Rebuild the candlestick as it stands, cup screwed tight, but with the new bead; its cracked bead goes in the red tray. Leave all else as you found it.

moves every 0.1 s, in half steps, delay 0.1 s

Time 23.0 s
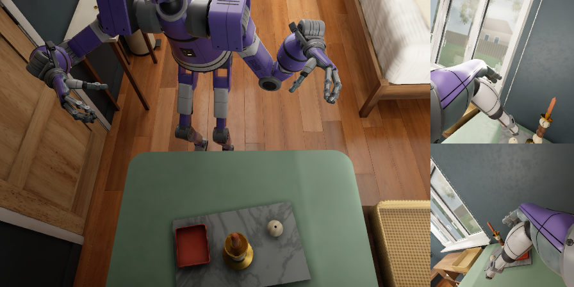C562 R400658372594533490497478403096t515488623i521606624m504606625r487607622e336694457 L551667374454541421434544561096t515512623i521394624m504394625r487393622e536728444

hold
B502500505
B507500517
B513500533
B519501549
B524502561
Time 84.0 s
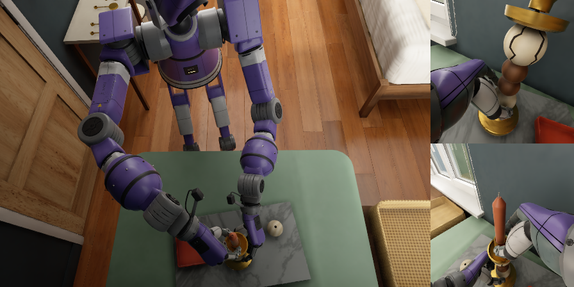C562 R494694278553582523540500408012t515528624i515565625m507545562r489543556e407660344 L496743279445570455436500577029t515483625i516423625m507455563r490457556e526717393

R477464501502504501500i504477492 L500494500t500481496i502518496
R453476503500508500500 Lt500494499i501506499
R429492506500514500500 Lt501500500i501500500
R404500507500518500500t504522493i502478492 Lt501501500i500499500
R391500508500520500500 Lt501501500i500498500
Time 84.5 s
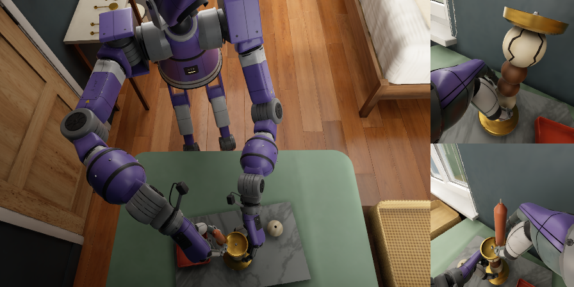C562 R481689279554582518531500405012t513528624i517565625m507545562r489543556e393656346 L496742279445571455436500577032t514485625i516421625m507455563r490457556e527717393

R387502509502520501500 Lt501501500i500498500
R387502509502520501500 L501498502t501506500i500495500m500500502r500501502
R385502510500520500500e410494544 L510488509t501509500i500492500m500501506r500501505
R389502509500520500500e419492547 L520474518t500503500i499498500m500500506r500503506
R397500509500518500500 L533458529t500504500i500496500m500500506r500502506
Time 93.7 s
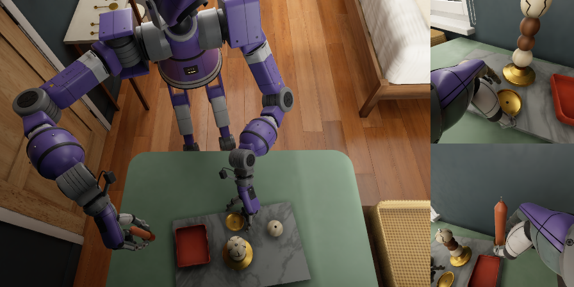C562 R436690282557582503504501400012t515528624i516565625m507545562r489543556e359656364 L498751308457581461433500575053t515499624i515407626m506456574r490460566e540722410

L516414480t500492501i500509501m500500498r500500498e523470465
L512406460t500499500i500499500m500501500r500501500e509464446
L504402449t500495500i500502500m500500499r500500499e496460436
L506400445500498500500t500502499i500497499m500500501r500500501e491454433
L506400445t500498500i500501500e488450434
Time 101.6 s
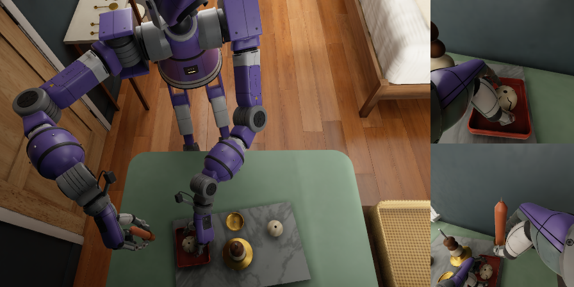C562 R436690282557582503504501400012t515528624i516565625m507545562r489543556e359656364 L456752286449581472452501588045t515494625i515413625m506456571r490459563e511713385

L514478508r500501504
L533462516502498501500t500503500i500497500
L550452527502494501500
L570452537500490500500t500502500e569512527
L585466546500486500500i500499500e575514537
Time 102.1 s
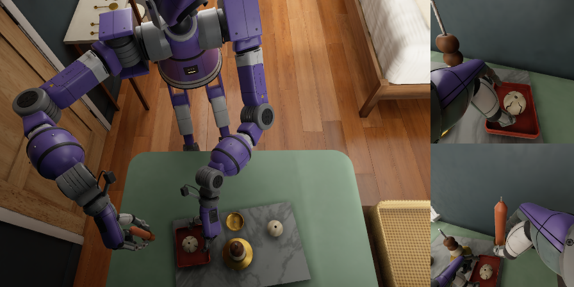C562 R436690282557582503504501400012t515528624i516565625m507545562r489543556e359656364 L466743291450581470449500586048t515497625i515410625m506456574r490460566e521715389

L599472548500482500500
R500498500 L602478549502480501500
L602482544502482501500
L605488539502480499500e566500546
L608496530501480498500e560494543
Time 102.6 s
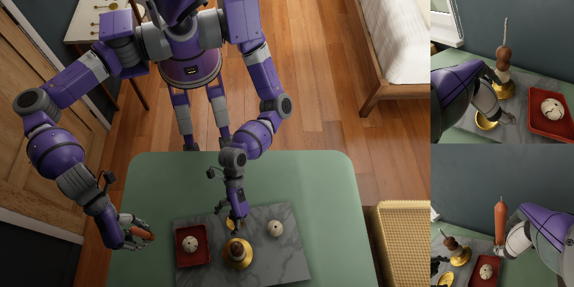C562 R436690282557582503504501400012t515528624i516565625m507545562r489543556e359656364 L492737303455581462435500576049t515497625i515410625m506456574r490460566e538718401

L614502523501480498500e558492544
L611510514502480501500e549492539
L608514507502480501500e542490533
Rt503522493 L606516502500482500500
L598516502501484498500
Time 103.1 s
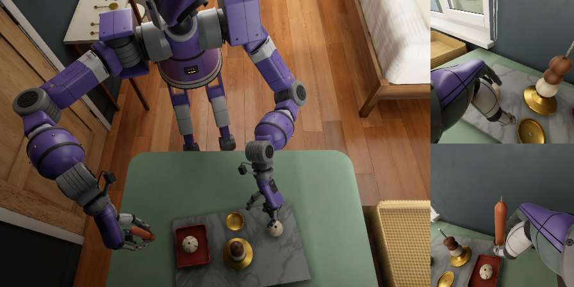C562 R436690282557582503504501400012t516528624i516565625m507545562r489543556e359656364 L523740306463582455422500563049t515497625i515410625m506456574r490460566e551715410

L577514502501486498500
L554510499500490500500
L532506499500494500500
L515504500
hold
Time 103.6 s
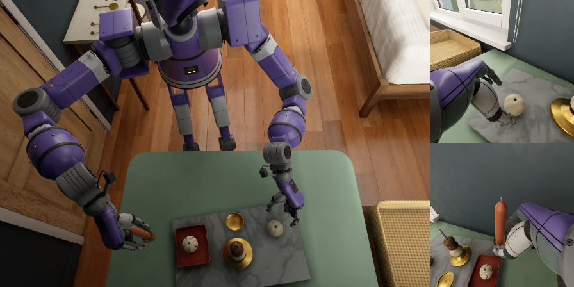C562 R436690282557582503504501400012t516528624i516565625m507545562r489543556e359656364 L533741305467582453418500558049t515497625i515410625m506456574r490460566e554714413

hold
hold
L494512492
L488526484
L481540478
L478546475t500498500i500503500e473510479
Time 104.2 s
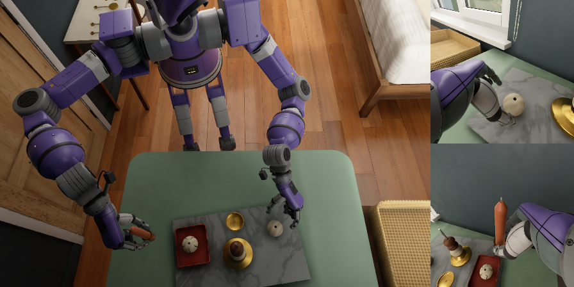C562 R436690282557582503504501400012t516528624i516565625m507545562r489543556e359656364 L532746303467582453418500558049t515497625i515410625m506456574r490460566e551716411

L481540478t500499500e477508481
L488526484t500493500i500508500m500500499r500500499e483506487
L494516492t500497500i500502500m500500501r500500501e490504493
Lt500494500i500506500m500500499r500500499
Lt500501500i500498500m500500501r500500501
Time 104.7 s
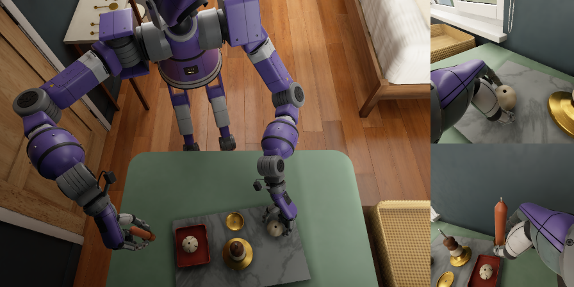C562 R436690282557582503504501400012t516528624i516565625m507545562r489543556e359656364 L529753299467582453418500558041t515492625i515416625m506456574r490460566e547717408

Lt500499500i500502500
Lt500497500i500505500
Li500505500
Lt500496500i500505500
Lt500496500i500505500
Li500505500
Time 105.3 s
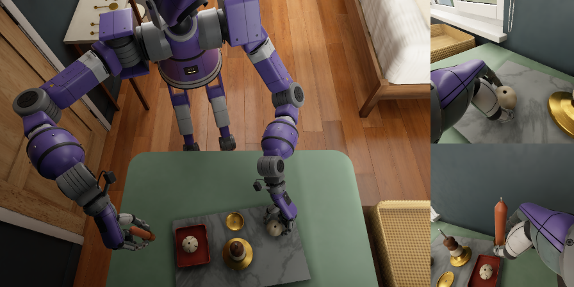C562 R436690282557582503504501400012t516528624i516565625m507545562r489543556e359656364 L529753299467582453418500558033t515487625i515423625m506456575r490460566e547717408

Lt500498500i500502500
Lt501492499i501508499m500500498r500500498
Lt501485498i501515497m500500497r500500497
Lt501483497i501517496m500500497r500500497
Lt501482497i502519496m500500497r500500497
Lm500500497r500500497
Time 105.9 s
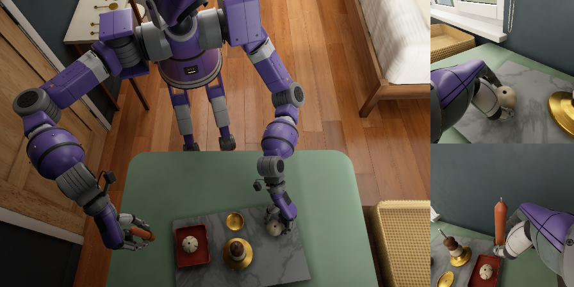C562 R436690282557582503504501400012t516528624i516565625m507545562r489543556e359656364 L529753299467582453418500558030t515485624i515425625m506456571r490460563e547717409

Lm500500497r500500497
Lm500500497r500500497
hold
L500496500m500500497r500499497
L500480500
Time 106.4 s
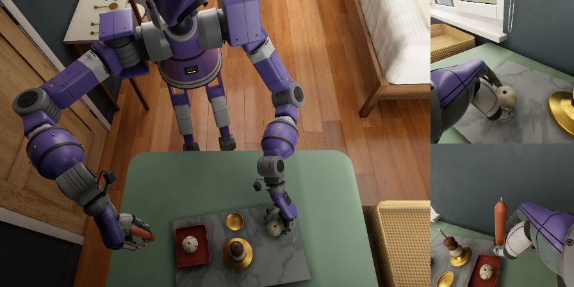C562 R436690282557582503504501400012t516528624i516565625m507545562r489543556e359656364 L529753299467582453418500558030t515485624i515425625m506456566r490459558e547717408

L499458498m500500497
L493434494m500499498r500499499
L486416492500502500500
L472402483500506500500e505470462
L459402476500508500500e496466449
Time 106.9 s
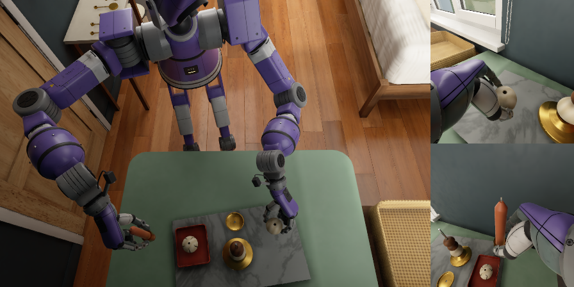C562 R436690282557582503504501400012t516528624i516565625m507545562r489543556e359656364 L526735297466582453419500559030t515485624i515425625m506455563r490458556e548713404

L451402469500510500500e486464442
L447402466500510500500e479462437
L447400466500510500500e475456434
L447404466500510500500
L446402465500512500500
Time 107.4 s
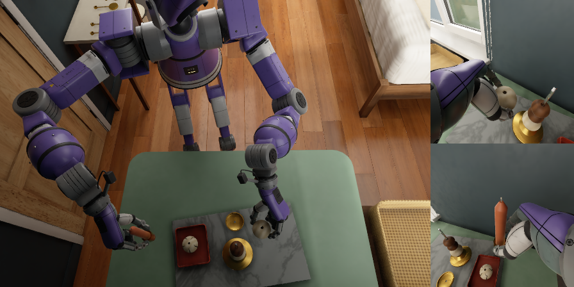C562 R436690282557582503504501400012t516528624i516565625m507545562r489543556e359656364 L511708288462582457425500566030t515485624i515425625m506455563r490458556e543703388

L444406465500512500500
L447422466500510500500
L449438466500510500500
L456466472500508500500
L466494480498506499500
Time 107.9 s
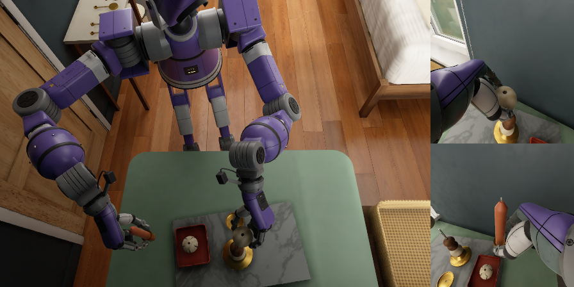C562 R436690282557582503504501400012t516528624i516565625m507545562r489543556e359656364 L499692281459582461431500572030t515485624i515425625m506455563r490458556e533691376

L482518489
L493526494500502500500
L498520499e505506504
L500508500e506500502
hold
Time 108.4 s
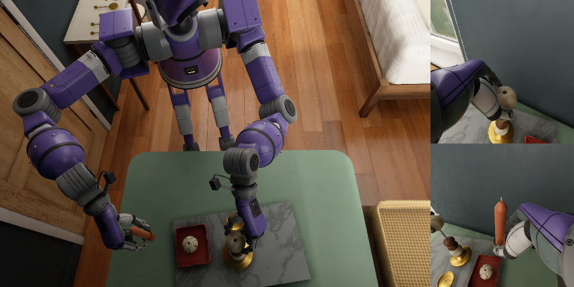C562 R436690282557582503504501400012t516528624i516565625m507545562r489543556e359656364 L497697279458582461432500574030t515485624i515425625m506455563r490458556e532693375

hold
hold
L500502500
L498504499
L498506499499500502500
L500508500
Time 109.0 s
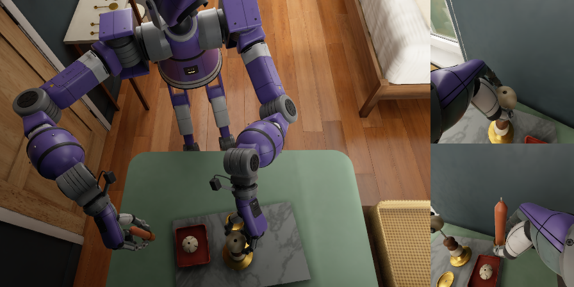C562 R436690282557582503504501400012t516528624i516565625m507545562r489543556e359656364 L496697279458582461432500574030t515485624i515425625m506455563r490458556e532693376

L502508501
L500508500
L500508500
L500508500
hold
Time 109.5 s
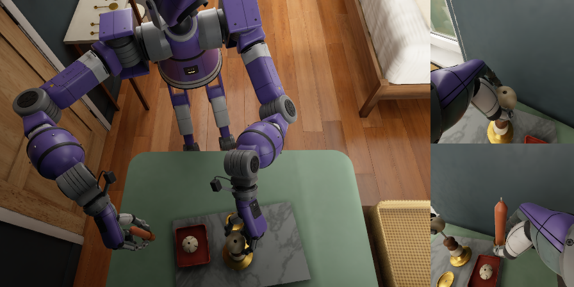C562 R436690282557582503504501400012t516528624i516565625m507545562r489543556e359656364 L496699279457582461432500573030t515485624i515425625m506455563r490458556e532694376

L500502500
hold
hold
L500512500
L500526500
L500542500
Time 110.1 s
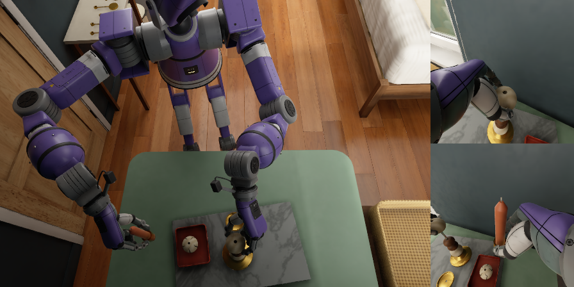C562 R436690282557582503504501400012t516528624i516565625m507545562r489543556e359656364 L496701279457582461432500574030t515485624i515425625m506455563r490458556e532696377

L500548500
L500544500
L499532502
L499524502
L500518500
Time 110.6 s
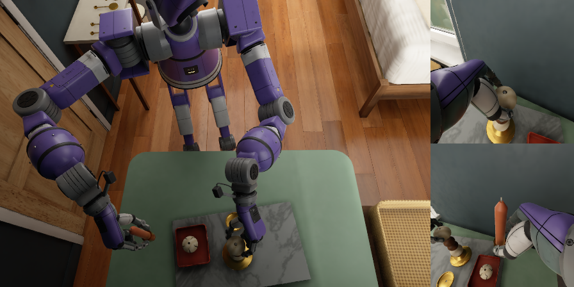C562 R436690282557582503504501400012t516528624i516565625m507545562r489543556e359656364 L496711279457582461432500574030t515485624i515425625m506455563r490458556e532700380

L500510500
L500502500
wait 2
Lt501491499i501509499
Lt499500500i500501500
Lt500501500i500499500
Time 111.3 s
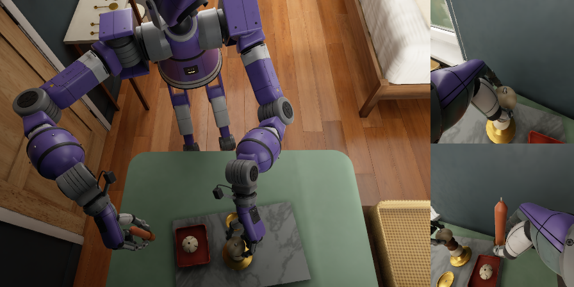C562 R436690282557582503504501400012t516528624i516565625m507545562r489543556e359656364 L496713279457582461432500573031t515486624i515424625m506455563r490458556e532701380

Lt500501500i500499500
Lt500502500i500498500
Lt500502500i500498500
Lt501508500i500491500m500501504r500501504
Lt501505500i500491500m500500506r500501505
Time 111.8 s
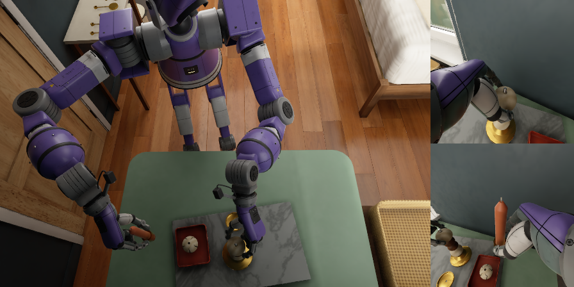C562 R436690282557582503504501400012t516528624i516565625m507545562r489543556e359656364 L496713279457582461432500573038t514491624i515419625m506456564r490458557e532701380

Lm500500506r500502506
Lm500500506r500501505
L503492503m500501505r500500504
L510480509r500500503e516490501
L520468518t500505500i500495500
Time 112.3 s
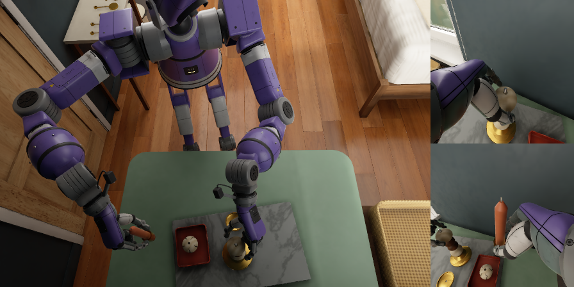C562 R436690282557582503504501400012t516528624i516565625m507545562r489543556e359656364 L497711280457582461432500574044t515494624i515413625m506457574r490460565e533700380

L526468526501500498500t500509500i500491500
L523478528
L517494522t500504500
L511510518502502499500
L507522519
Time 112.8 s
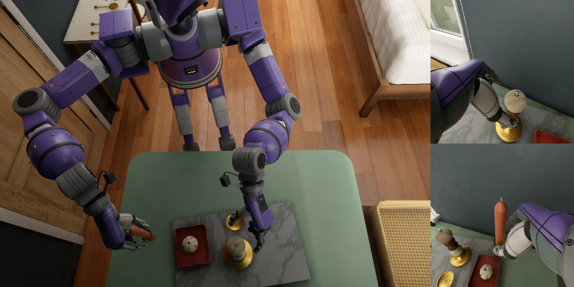C562 R436690282557582503504501400012t516528624i516565625m507545562r489543556e359656364 L502708285458582461432500574057t515502624i515404625m506457574r490460566e538700383

L505536526
L501554538
L498570549501502498500
L494582555
L493588558e518542559
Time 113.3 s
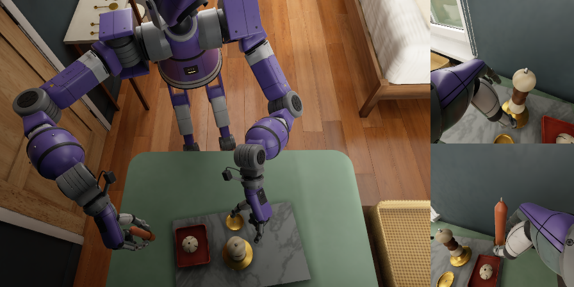C562 R436690282557582503504501400012t516528624i516565625m507545562r489543556e359656364 L502725297459583462433501575057t515502624i515404625m506457574r490460566e542710394

L491588558502500501500
L492582556
L492574550502502499500
L495558540
L496542528
